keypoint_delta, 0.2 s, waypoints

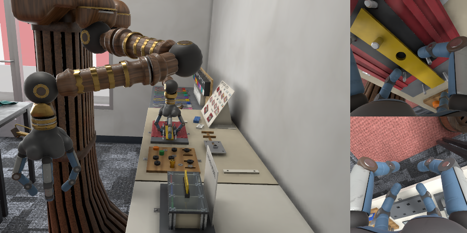R -326 446 728, 0 100 0, 93 0 37, 60, tips 0 -40 179, 40 0 179, 0 40 179, -40 0 179. L -4 617 1707, 0 100 -4, 100 0 5, 57, tips 0 39 167, 146 0 158, 0 -38 168, -146 0 157. Base. Camera 644, 2 29 96, 100 -5 0

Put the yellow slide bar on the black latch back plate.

R500500500505500502496500499t500500500i500500501m500500501r500500501 L500488501504499501495499500t500499501i500500500m499498501r501500500 B500500500
